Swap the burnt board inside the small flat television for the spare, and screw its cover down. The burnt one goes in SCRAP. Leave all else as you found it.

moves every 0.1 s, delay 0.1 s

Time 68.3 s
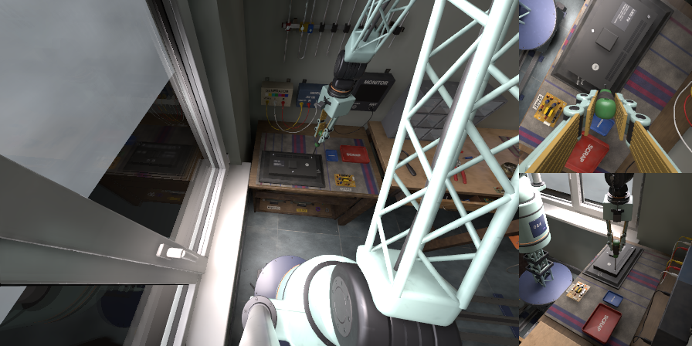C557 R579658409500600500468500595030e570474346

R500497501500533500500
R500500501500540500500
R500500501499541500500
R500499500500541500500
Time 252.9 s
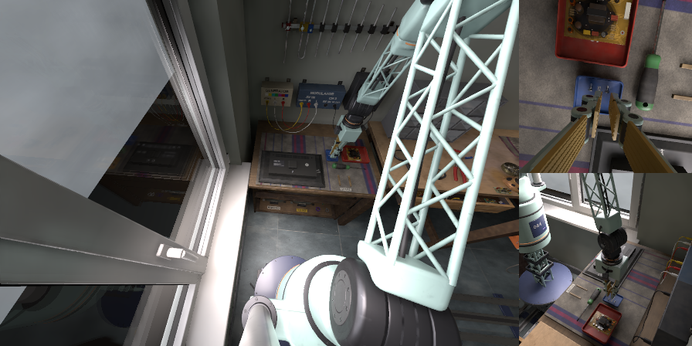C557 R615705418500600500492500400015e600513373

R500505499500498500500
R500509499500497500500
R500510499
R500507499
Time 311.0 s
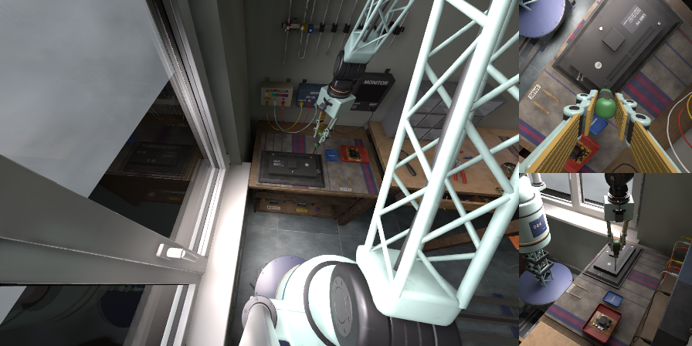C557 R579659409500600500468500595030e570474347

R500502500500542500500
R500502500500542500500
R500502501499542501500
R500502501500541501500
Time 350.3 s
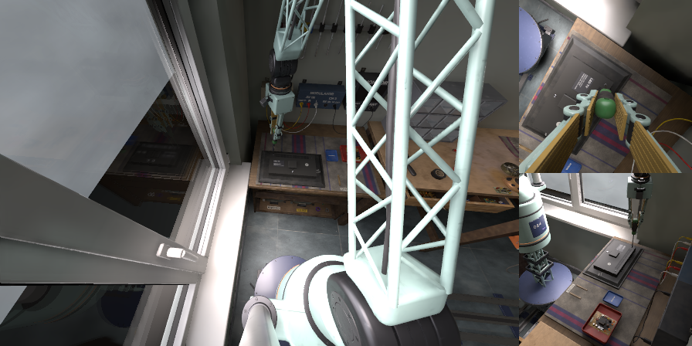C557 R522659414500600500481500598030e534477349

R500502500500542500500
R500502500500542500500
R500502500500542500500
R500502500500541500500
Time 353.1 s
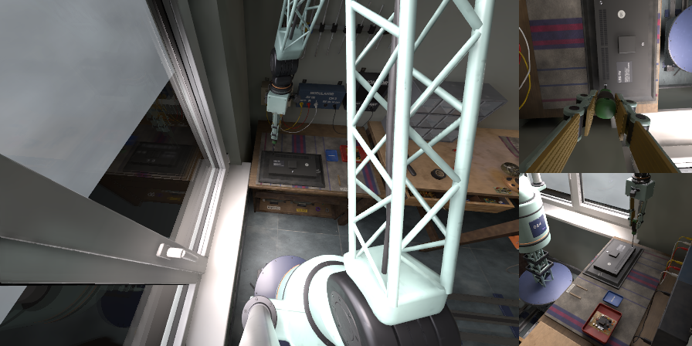C557 R522659415500600500472499404030e535477349

R500495500500483500500
R500497500501467500500
R500500500500460500500
R500500500500459500500
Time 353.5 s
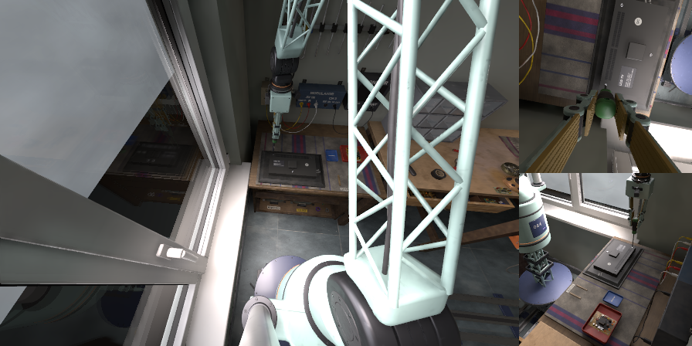C557 R522658415500600500512500401030e535476348

R500499501500458500500
R500500501500458500500
R499500500500459500500
R499500500500459500500
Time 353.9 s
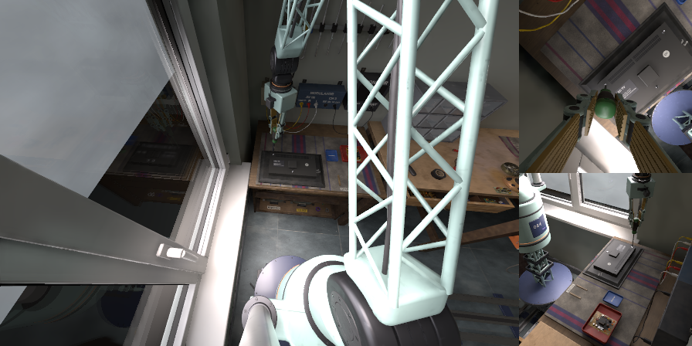C557 R522658415500600500568500426030e535476348

R499499500500458500500
R500500500500458500500
R500500500500459500500
R500500500500459500500
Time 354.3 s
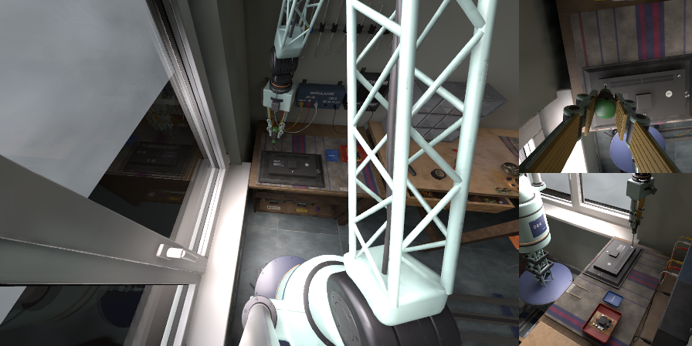C557 R522658415500600500598500480030e534476348

R499500500500458500500
R499500499500459500500
R500499499501459500500
R500499500501459500500
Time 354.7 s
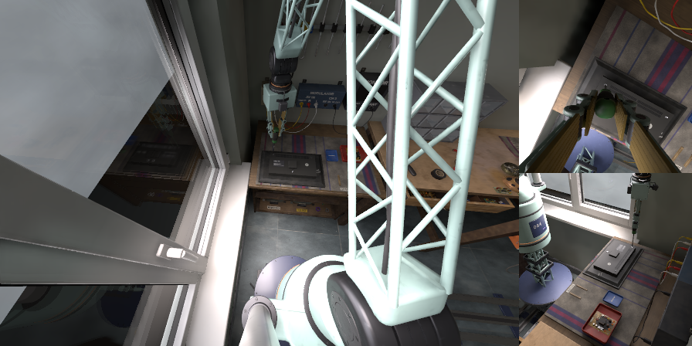C557 R522658415500600500591500541030e534476348

R500500500500458500500
R500500500499458500500
R500500499500459500500
R500500499501459500500
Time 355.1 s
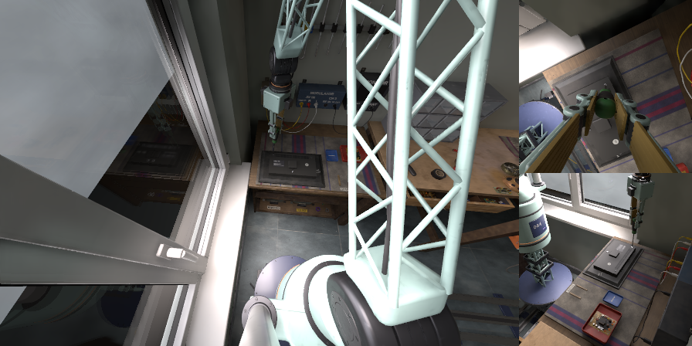C557 R522658415500600500549500587030e534476348

R500500499501459500500
R500500500500459500500
R500500500499459500500
R500500500500458500500
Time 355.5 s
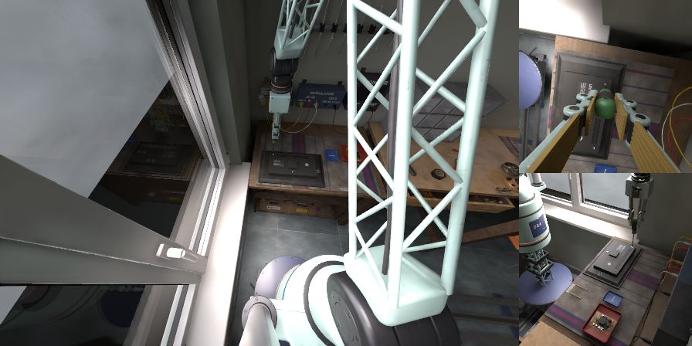C557 R522658414500600500490500599030e534476348

R501499499500458500500
R501499499501459500500
R500500500500459500500
R500500500500458500500
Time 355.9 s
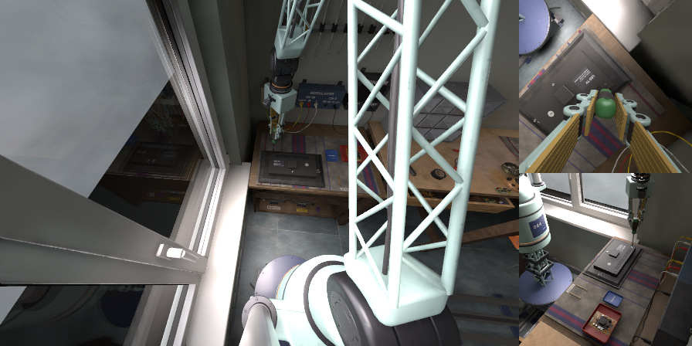C557 R522658414500600500433499575030e535476348

R500500500500458500500
R501500500500459500500
R501502500500459500500
R501503500500470500500
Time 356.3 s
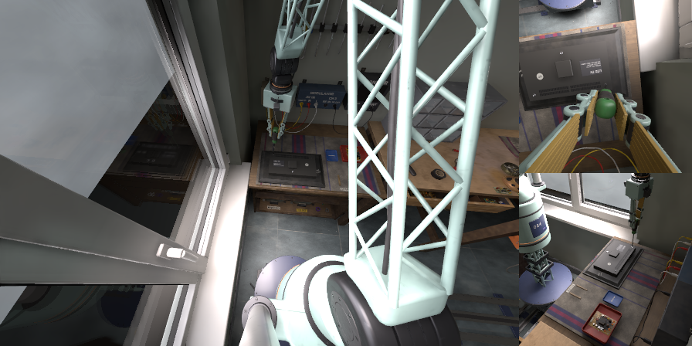C557 R522658414500600500402500521030e535476348

R500505500500489500500
R500504500500510500500
R500503500500528500500
R500502500500538500500
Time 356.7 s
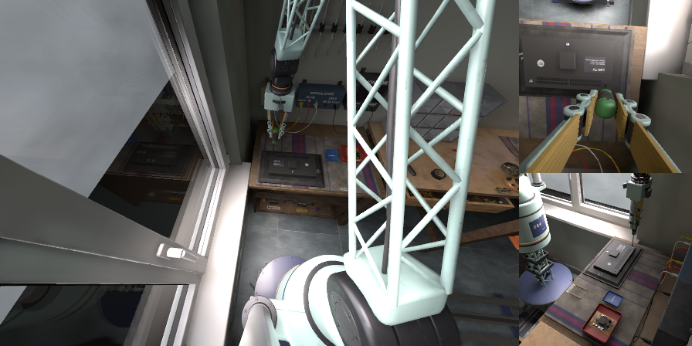C557 R522659414499600500404500529030e535477349

R499502500500542500500
R499502500500542500500
R499502500500542500500
R500502500500542500500
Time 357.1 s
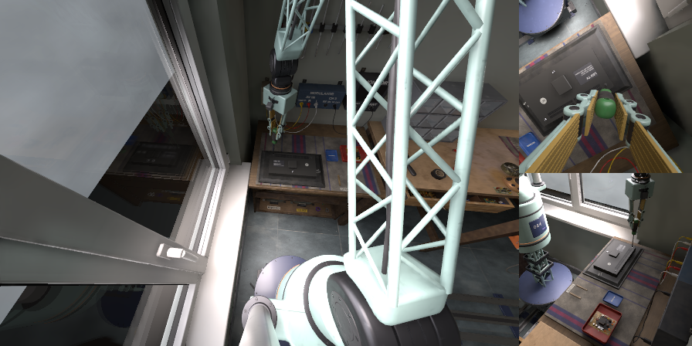C557 R522659414500600500439500579030e534477349

R500502500500542500500
R500502500500542500500
R499502500500542500500
R499503500500542500500
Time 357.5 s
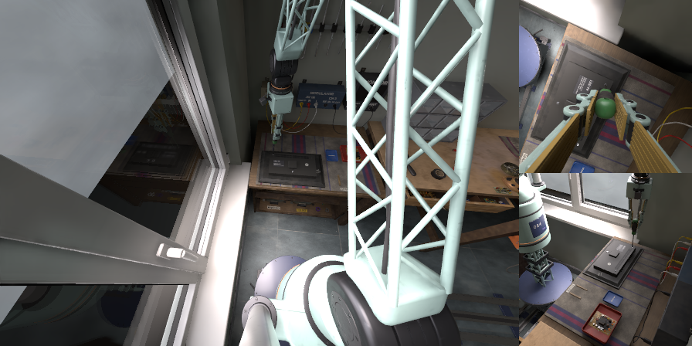C557 R522659415500600500495500600030e534477349

R499503500500542500500
R500502500500542500500
R500503501500542500500
R500503500500543500500
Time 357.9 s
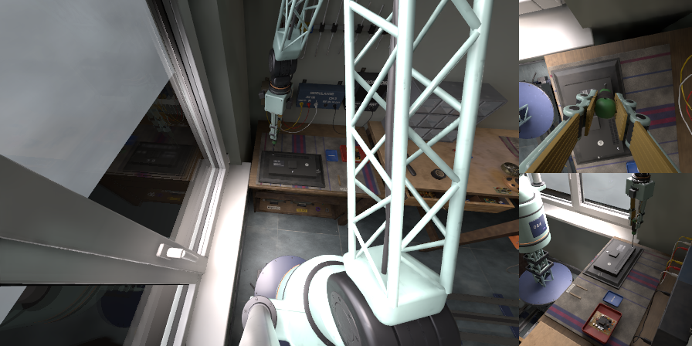C557 R522659415500600500554500584030e534477349

R500503500500542500500
R500503500500542500500
R501502500500542500500
R501502500500542500500
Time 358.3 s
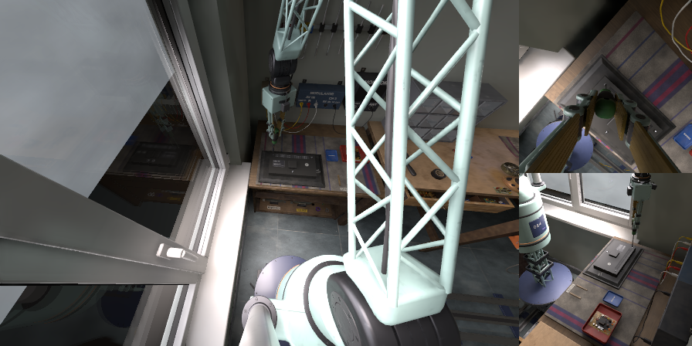C557 R522659415500600500593500537030e534477349

R501502500500542500500
R500503501500542500500
R500503501500542500500
R500502500500542500500
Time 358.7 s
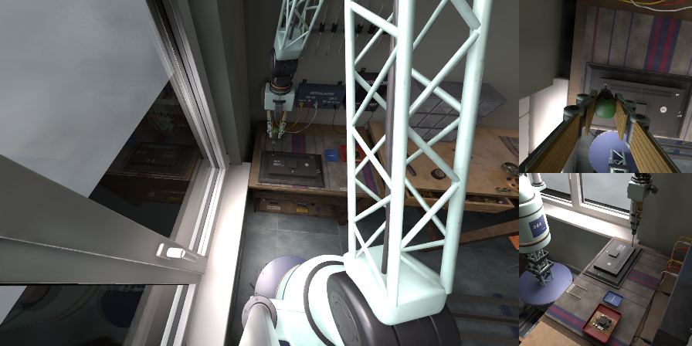C557 R522659415500600499597500476030e534477350

R500502500501542500500
R500503500500542500500
R501503500500542500500
R501503500500542500500
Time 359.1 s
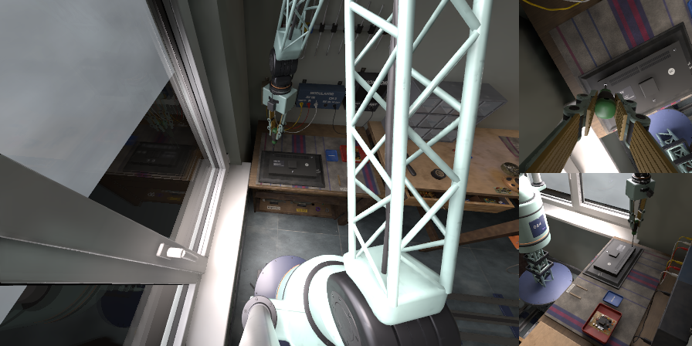C557 R522659415500600499565500424030e534477349

R500502499501542500500
R500502500500543499500
R500502500500542500500
R500502500500542500500
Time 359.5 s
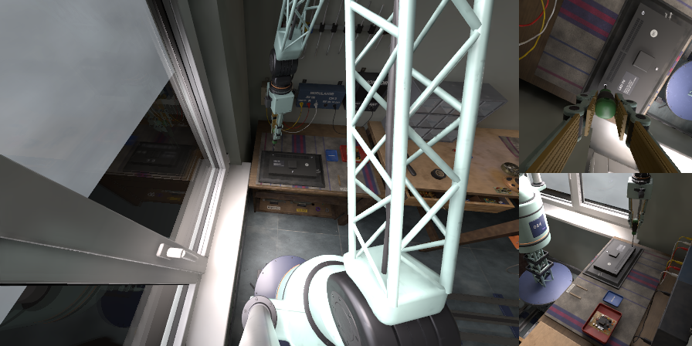C557 R522659415500600500509500400030e534477349

R500503500500539500500
R500502500500525500500
hold
hold
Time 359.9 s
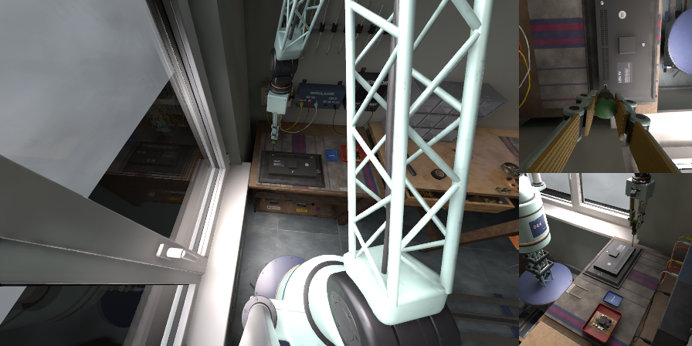C557 R522659415500600500473500404030e534477349

R500502500500501500500
hold
hold
R500499500
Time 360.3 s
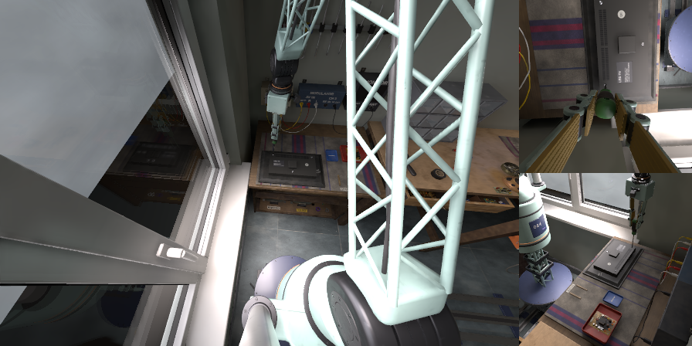C557 R522659415500600500472500404030e535477349

R500496500500498500500
R500495500500483500500
R500497500500467500500
R500500501500459500500
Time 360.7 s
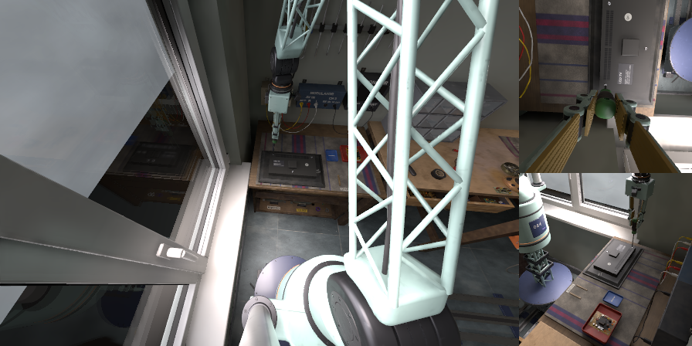C557 R522658415500600500497500400030e535476348

R499500501500458500500
R499499500500459500500
R500499500500459500500
R500500500500459500500
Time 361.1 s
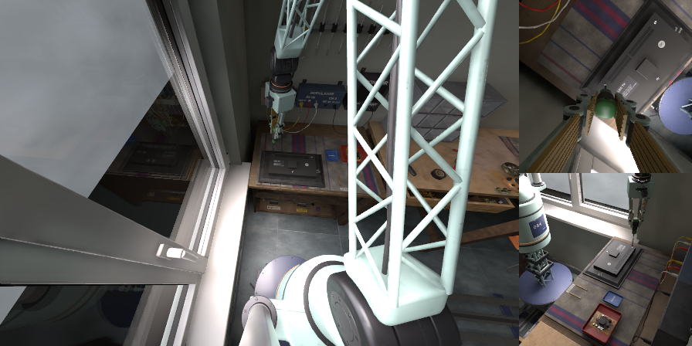C557 R522658415500600500556500417030e535476348

R500500500500459500500
R499500500500459500500
R499500500500459500500
R499500500500459500500
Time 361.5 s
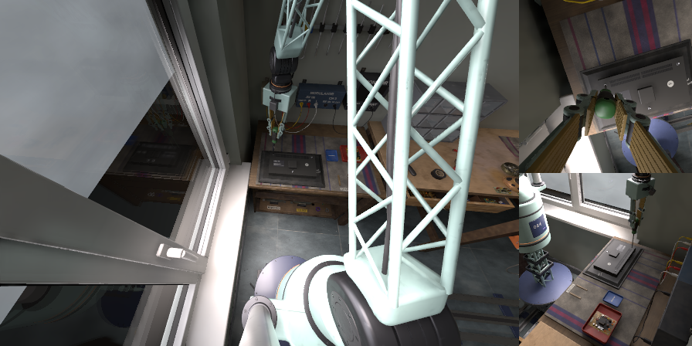C557 R522658415500600500594500465030e534476349

R500500500500458500500
R500499500500458500500
R500500500500459500500
R500500499500459500500
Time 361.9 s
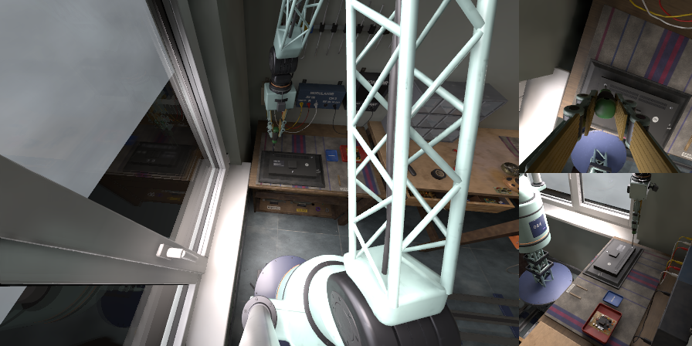C557 R522658415500600500596500527030e534476348

R500500499501458500500
R500500500500459500500
R499499500500459500500
R499500500500459500500
